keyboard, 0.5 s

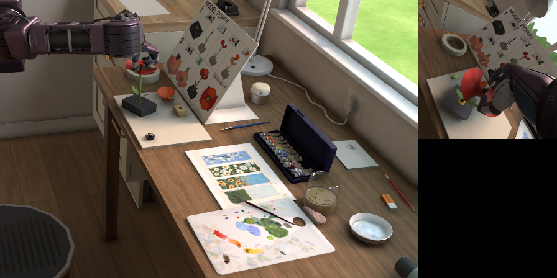R -120 843 1797, 1 100 0, 64 -1 77, 16, tips 14 20 91, 14 59 92, 5 37 62, -8 34 56, -18 33 49. Base. Camera 992, 5 51 86, 100 -10 0

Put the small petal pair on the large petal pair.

> d45 r18 w41 k5 e12 l3 little 0 0 1
